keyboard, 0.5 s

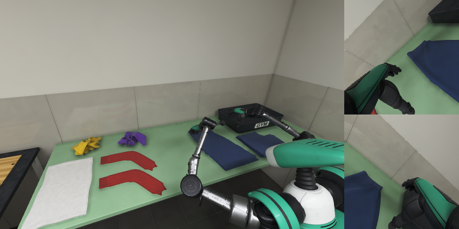R 457 563 1044, -13 92 36, -39 -39 84, 96, tips 15 -12 123, 21 106 124, 4 107 125, -13 107 121, -28 102 104. L 183 611 872, -2 100 9, 26 9 -96, 96, tips 15 12 123, 21 -106 124, 4 -106 125, -13 -107 122, -28 -104 102. Base. Camera 774, 0 45 89, 100 -1 0

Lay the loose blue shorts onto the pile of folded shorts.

R> d27 f9 s26 k12 e3 l3
